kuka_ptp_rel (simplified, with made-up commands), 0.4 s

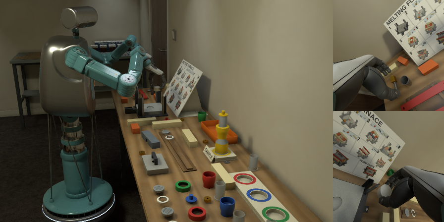R joints 69 34 -54 119 34 -115 78, 505 -182 180, 0 -1 -100, 92 -39 1, 33, tips 15 21 125, 21 70 126, 5 69 124. L joints 53 43 -26 115 40 -101 39, 531 283 191, 0 0 -100, -100 -8 0, 56, tips 15 -11 124, 21 -82 126, 4 -82 125. Torso joints 292. Base. Camera 103 -2080 699, 22 92 -32, 97 -24 -1

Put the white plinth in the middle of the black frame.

R: PTP_REL {A1 4.44, A2 -5.00, A3 -18.07, A4 -2.03, A5 -0.55, A6 7.61, A7 11.95}
R: GRIP(18.4)
L: PTP_REL {A1 0.89, A2 -3.74, A3 -3.37, A4 -5.41, A5 -11.06, A6 -3.87, A7 11.40}
L: GRIP(48.5)
L: SET_thumb({thumb_x 0.0, thumb_y -4.6, thumb_z 0.1})
L: SET_index({index_x 0.0, index_y 4.5, index_z 0.1})
L: SET_middle({middle_x 0.0, middle_y 4.4, middle_z 0.1})
